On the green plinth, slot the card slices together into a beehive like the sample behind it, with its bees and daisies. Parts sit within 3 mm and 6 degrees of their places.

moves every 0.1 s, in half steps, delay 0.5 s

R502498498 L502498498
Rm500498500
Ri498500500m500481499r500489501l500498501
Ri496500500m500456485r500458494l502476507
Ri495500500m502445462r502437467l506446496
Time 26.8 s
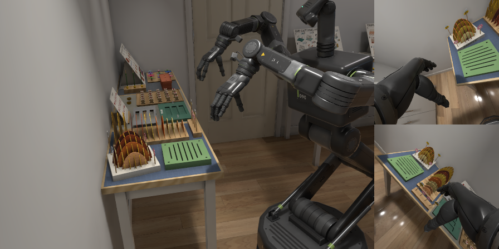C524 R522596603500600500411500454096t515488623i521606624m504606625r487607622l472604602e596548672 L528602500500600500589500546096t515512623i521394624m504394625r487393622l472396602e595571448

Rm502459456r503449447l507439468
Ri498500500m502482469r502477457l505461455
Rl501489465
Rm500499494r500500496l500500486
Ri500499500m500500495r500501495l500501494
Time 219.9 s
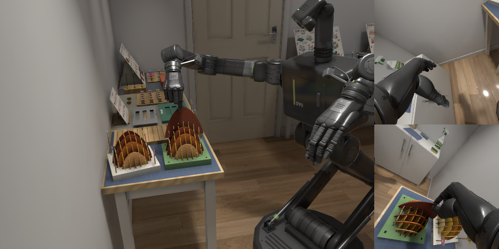C524 R485606527502599488503488401000t515540624i517552625m506545563r490543556l478542551e518587619 L583602427500600500587500549096t515512623i521394624m504394625r487393622l472396602e670585406

R502510502
R502512502e503498505
R502518502
R502522500
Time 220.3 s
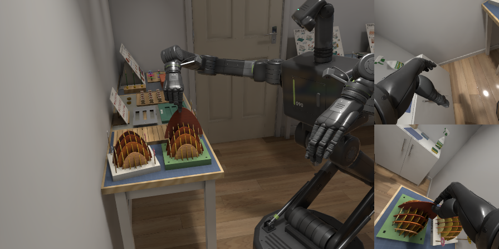C524 R484607527501599488504488401000t515540624i517552625m506545563r490543556l478542551e518587619 L583602427500600500587500549096t515512623i521394624m504394625r487393622l472396602e670585406

R504530501
R502528500500498500500
R502528502
R502528502500496500500
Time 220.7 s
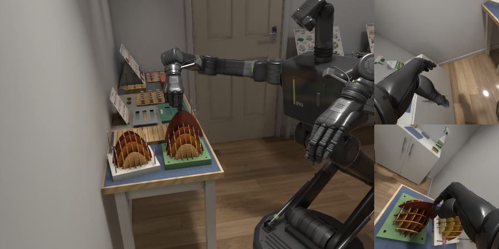C524 R484609527501599488504488401000t515540624i517552625m506545563r490543556l478542551e518588620 L583602427500600500587500549096t515512623i521394624m504394625r487393622l472396602e670585406

R502528500500496500500
R500526500500496502500
R500518500
R502510502500498500500
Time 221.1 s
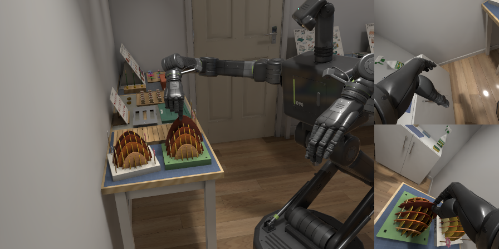C524 R484616527502599488505488401000t515540624i517552625m506545563r490543556l478542551e518589621 L583602427500600500587500549096t515512623i521394624m504394625r487393622l472396602e670584406

hold
R502500500
R502498500
hold
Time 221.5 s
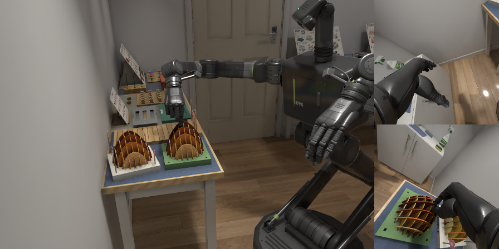C524 R484622527502599488507488401000t515540624i517552625m506545563r490543556l478542551e519592621 L583602427500600500587500549096t515512623i521394624m504394625r487393622l472396602e670584406

Rt502509497i502490497
R502494502t500503499i500497499
R502492502t500499500i500501500
R502490500t500499500
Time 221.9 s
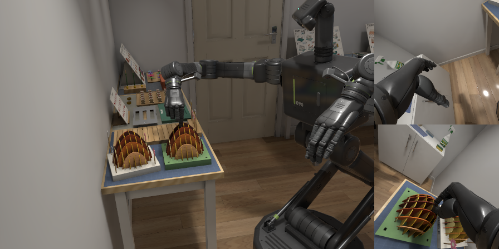C524 R484623527502599488508488401000t515540624i517552625m506545563r490543556l478542551e519592621 L583602427500600500587500549096t515512623i521394624m504394625r487393622l472396602e670584406

R502488500t500499499i499503500
R502484500t500499499i499505500
R502476502t501496500i499510500m500500502r500499501l500499501
R502452502t500495500i498515500m500499506r500497503
R503430507500504500500t500497501i499510499m500498507r500498506l501498505e498470498
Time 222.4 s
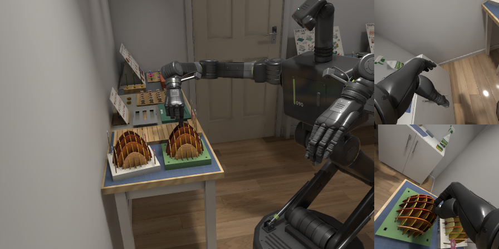C524 R484622527502599488508488401000t515538624i517551625m506545563r490543556l478542551e519592621 L583602427500600500587500549096t515512623i521394624m504394625r487393622l472396602e670584406

R507422517500516500500t499500500i500503499m500500503r500499504l501499504
R513428531502528500500t500501500i500497500m500500502r500500503l501499506
R515446539502536500500t500501500m500500502r500500502
R515466541502538498500m500500502l500499504
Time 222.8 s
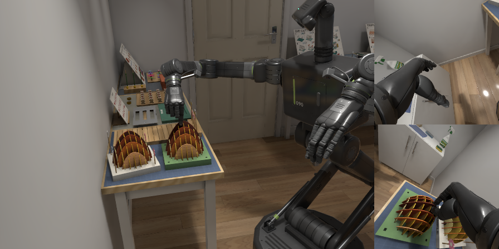C524 R484619527502599488508488401000t515536624i516554626m506545563r490542556l478542551e518592620 L583602427500600500587500549096t515512623i521394624m504394625r487393622l472396602e670584406

R515480541500540498500m500500502r500500502l500500502
R515488541500540498500m500500502r500500502
R517492542502540498500m500500502r500500502
R517496542502540498500m500500502r500500502
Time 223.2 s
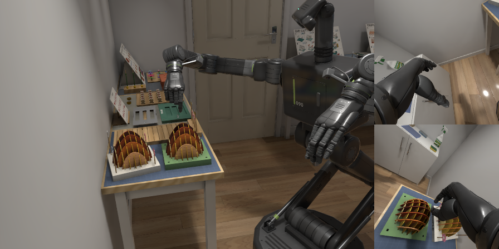C524 R485605530501599488497488401005t515533624i516562625m507544569r490540561l478540556e520586623 L583602427500600500587500549096t515512623i521394624m504394625r487393622l472396602e670584406

R515498541502540500500m500500502
R515502541502540498500
R515502541502538498500
R515504541502538498500
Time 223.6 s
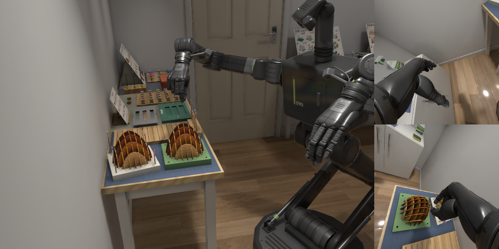C524 R488600539498599489469489405004t515533624i515560625m507543572r490540564l478539559e526584632 L583602427500600500587500549096t515512623i521394624m504394625r487393622l472396602e670584406

R515504539502540498500
R515504539502540498500
R515506541502540500500
R515508541502540500500
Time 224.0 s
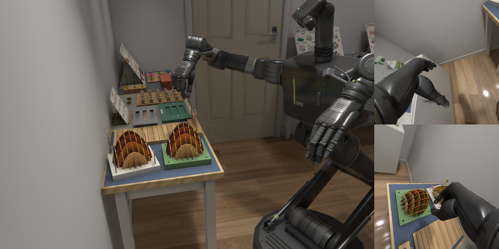C524 R491600548496600491443491418004t515533624i515560625m507543574r490540566l478539560e532584639 L583602427500600500587500549096t515512623i521394624m504394625r487393622l472396602e670584406

R515512539502540498500
R513514539502538498500
R513520539502538498500
R515528541502540498500
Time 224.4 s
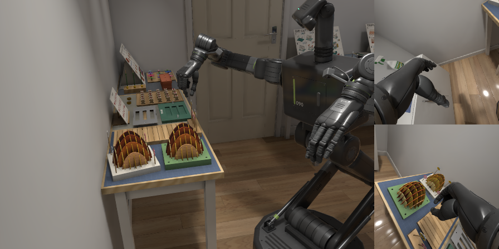C524 R494601556495600494422492438004t515533624i516560625m507543574r490540566l478539560e538585644 L583602427500600500587500549096t515512623i521394624m504394625r487393622l472396602e670584406

R513542539502538498500
R512554535502534498500
R508558524502522498500
R506552511500512498500
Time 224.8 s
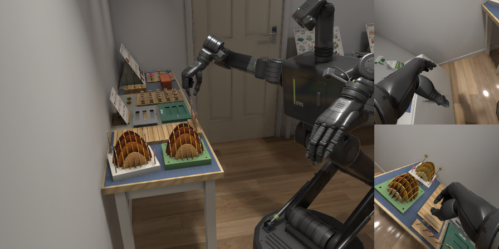C524 R497604565494600496408493462004t515533624i516560625m507543574r490540566l478539560e542586647 L583602427500600500587500549096t515512623i521394624m504394625r487393622l472396602e670584406

R502530502500504500500
R500510500
R500500500
hold
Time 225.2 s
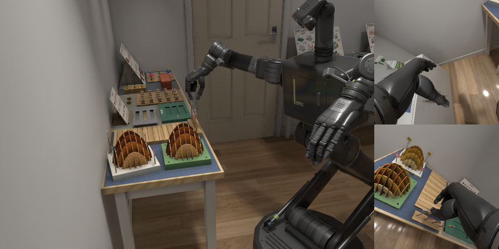C524 R500612573494600499401494489004t515533624i516560625m507543574r490540566l478539560e546587650 L583602427500600500587500549096t515512623i521394624m504394625r487393622l472396602e670584406

hold
hold
R498498498
R496498497
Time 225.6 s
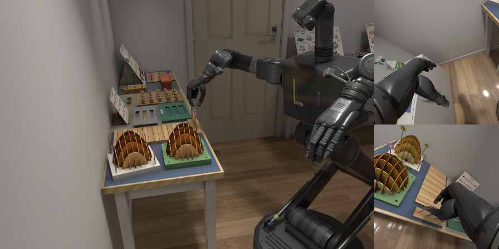C524 R500620575495600500400494494004t515533624i516560625m507543574r490540566l478539560e548588652 L583602427500600500587500549096t515512623i521394624m504394625r487393622l472396602e670584406

hold
R500500500
hold
hold
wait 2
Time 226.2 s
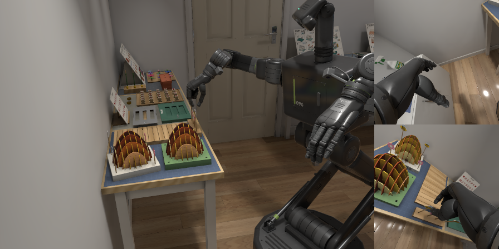C524 R500620575495600500400495494004t515533624i516560625m507543574r490540566l478539560e548588652 L583602427500600500587500549096t515512623i521394624m504394625r487393622l472396602e670584406

hold
R496510501
R493524503500498500500
R495532503
R500530502
R500528500
R500526500
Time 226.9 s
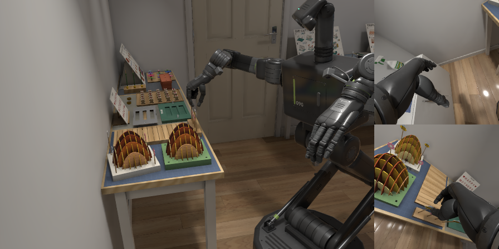C524 R500620575495600500400495494004t515533624i516560625m507543574r490540566l478539560e548588652 L583602427500600500587500549096t515512623i521394624m504394625r487393622l472396602e670584406

R502516500
hold
hold
hold
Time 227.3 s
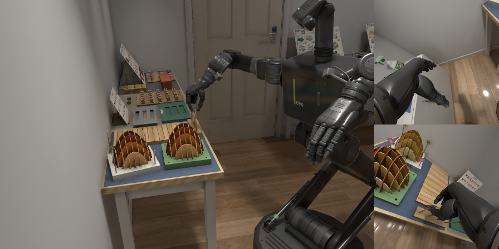C524 R499626575495600500400495493004t515533624i516560625m507543574r490540566l478539560e550588653 L583602427500600500587500549096t515512623i521394624m504394625r487393622l472396602e670584406

Rt500505500i501495500
hold
Rt500505500i501495500
Rt500505500i500495500
Rt500504500i500495500
Rt500503500
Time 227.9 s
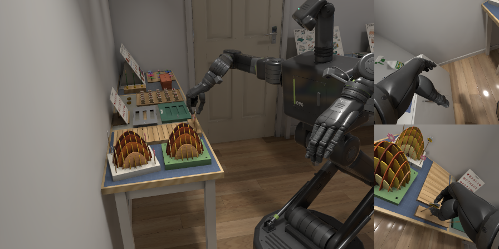C524 R499629575495600500400495493004t515533624i516560625m507543574r490540566l478539560e550588653 L583602427500600500587500549096t515512623i521394624m504394625r487393622l472396602e670584406

R500492500t500501499m500500499
R498478500i500498499r500500499l501500499
R498466500i500499499
R498460500
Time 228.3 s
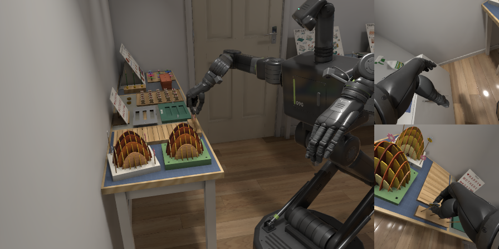C524 R499629575495600500400495493000t515539624i516555626m507543574r490540566l478539560e550588653 L583602427500600500587500549096t515512623i521394624m504394625r487393622l472396602e670584406

R500466502m500500499l500500499
hold
hold
hold
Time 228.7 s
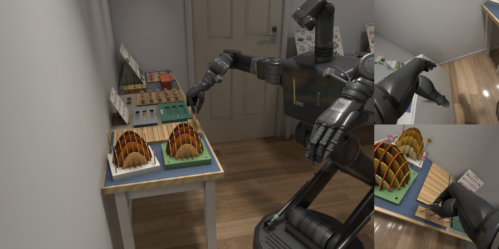C524 R499627575495600500400495493000t515539625i517552626m507543573r490540566l479539559e550588653 L583602427500600500587500549096t515512623i521394624m504394625r487393622l472396602e670584406

R478496486
R452492473
R426490457502502500500e431492455
R412490448e425488442
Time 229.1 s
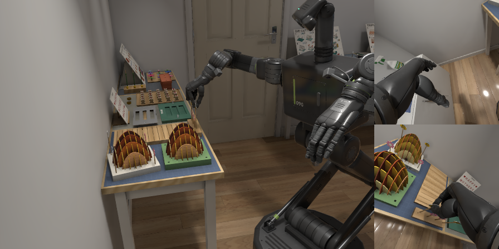C524 R499621575495600500400495493000t515538625i517550625m507543573r490540565l479539558e549588652 L583602427500600500587500549096t515512623i521394624m504394625r487393622l472396602e670584406

R407488439
R410488433500504500500
R422486423
R432486413502504502500
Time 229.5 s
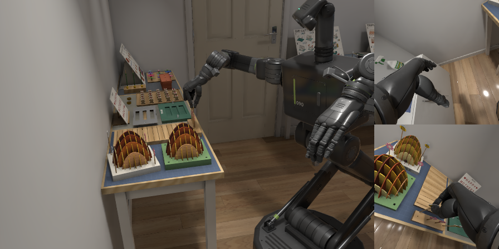C524 R495621573495600500400495493000t515538625i517550625m507543572r490540565l479539558e545588650 L584602427500600500587500549096t515512623i521394624m504394625r487393622l472396602e670584406

R450486404
R467484397e448484402
R488484392500502500500e457480399
R503484391500504500500e463482396
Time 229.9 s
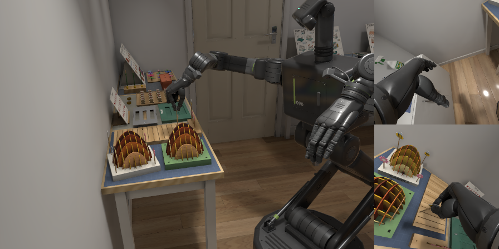C524 R476619561495600501400495495000t515538625i517550625m507543572r490540565l479539558e529586636 L583602427500600500587500549096t515512623i521394624m504394625r487393622l472396602e670584406

R517488389e471488398
R525496393502502502500e479492401
R527508405e487496412
R524526421500502502500
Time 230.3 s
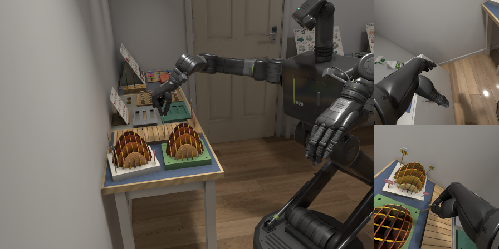C524 R465616541495600502400495496000t515538625i517550625m507543572r490540565l479539558e516584616 L583602427500600500587500549096t515512623i521394624m504394625r487393622l472396602e670584406

R517538452
R508544479
R502528498
R502510502
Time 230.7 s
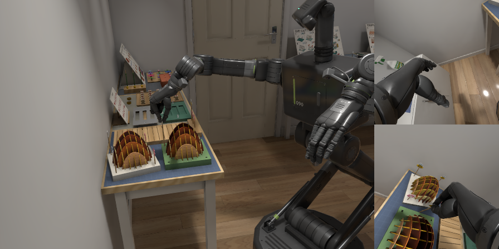C524 R467614518495600503400495498000t515538625i517550625m507543572r490540565l479539558e510581594 L583602427500600500587500549096t515512623i521394624m504394625r487393622l472396602e670584406

hold
hold
hold
hold
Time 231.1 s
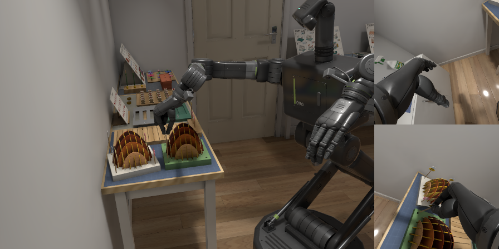C524 R471621506495600503400495499000t515538625i517550625m507543572r490540565l479539558e509584584 L583602427500600500587500549096t515512623i521394624m504394625r487393622l472396602e670584406

R501498504
hold
R501496504
hold
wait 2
